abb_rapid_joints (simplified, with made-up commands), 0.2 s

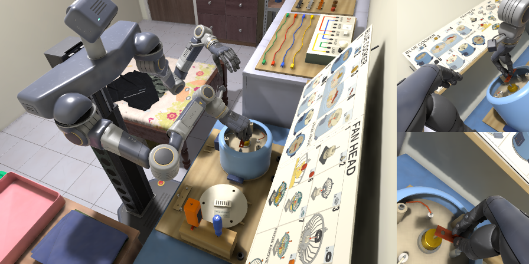R joints -5 77 -82 82 29 -91 82, 524 115 195, 17 0 -98, 98 2 17, 0, tips 15 38 124, 24 51 126, 7 53 125, -10 43 55, -22 42 51. L joints 96 39 -34 111 104 -94 -39, 363 359 313, 50 -36 -79, -64 46 -62, 96, tips 15 12 123, 21 -106 124, 4 -106 125, -13 -107 122, -28 -104 102. Torso joints 591. Base. Camera 758 -603 1003, -37 60 -71, 90 42 -10
T_ROB_R: MoveAbsJ [-5.4,77.4,-81.8,82.3,29.4,-90.8,82.2], v10, fine, tool0;
T_ROB_R: g_MoveTo 0.0;
T_ROB_R: Set_thumb [14.7,38.2,124.4];
T_ROB_R: Set_index [24.2,50.6,125.6];
T_ROB_R: Set_middle [6.8,52.7,125.4];
T_ROB_R: Set_ring [-9.7,43.5,55.3];
T_ROB_R: Set_little [-21.9,41.6,50.5];
T_ROB_L: MoveAbsJ [95.8,38.9,-33.9,110.9,103.9,-93.6,-39.2], v10, fine, tool0;
T_ROB_L: g_MoveTo 96.0;
T_ROB_L: Set_thumb [15.0,12.0,123.1];
T_ROB_L: Set_index [21.1,-105.7,124.2];
T_ROB_L: Set_middle [4.0,-106.2,125.3];
T_ROB_L: Set_ring [-12.5,-106.9,121.5];
T_ROB_L: Set_little [-28.1,-104.4,102.2];
Set_torso [591.1];
Set_base [0.0,0.0,0.0];

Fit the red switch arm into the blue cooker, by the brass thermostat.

T_ROB_R: MoveAbsJ [-6.5,77.0,-81.0,80.6,29.9,-92.0,83.5], v40, fine, tool0;
T_ROB_R: Set_thumb [16.7,51.8,119.8];
T_ROB_R: Set_index [22.5,44.2,122.7];
T_ROB_R: Set_middle [6.2,46.3,122.4];
T_ROB_R: Set_ring [-9.8,43.7,55.1];
T_ROB_R: Set_little [-21.6,41.7,50.5];
Set_base [-0.1,-0.1,0.0];
